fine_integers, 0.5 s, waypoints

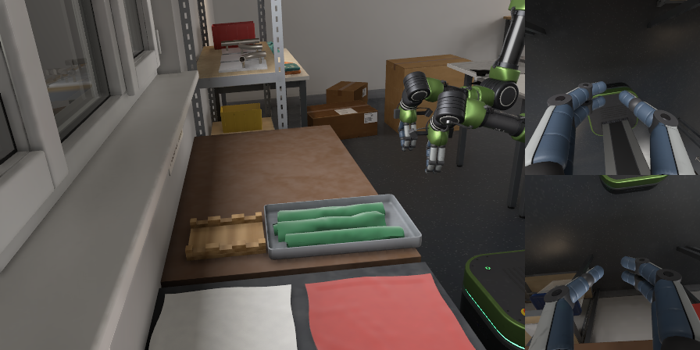R 492 -183 792, 0 0 -100, 1 100 0, 24, tips 0 -21 146, 12 20 146, -12 20 147. L 502 59 806, 4 -16 -99, -18 -97 15, 18, tips 0 18 145, 12 -17 147, -12 -17 147. Base. Camera 1076 1332 1370, -4 -92 -39, -99 7 -7
49205,-18271,79165,201,31404,19,2414,0,-2118,14556,1152,2024,14626,-1151,1988,14654,50213,5866,80610,29716,-2699,821,1770,0,1780,14544,1152,-1701,14675,-1152,-1699,14661,0,0,0

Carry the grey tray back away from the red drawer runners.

49223,-18290,79015,612,31408,18,2406,0,-2186,14553,1151,2012,14632,-1152,2036,14659,49439,4536,81158,29269,-607,60,1751,0,1774,14547,1151,-1712,14671,-1151,-1660,14655,9,2,-2
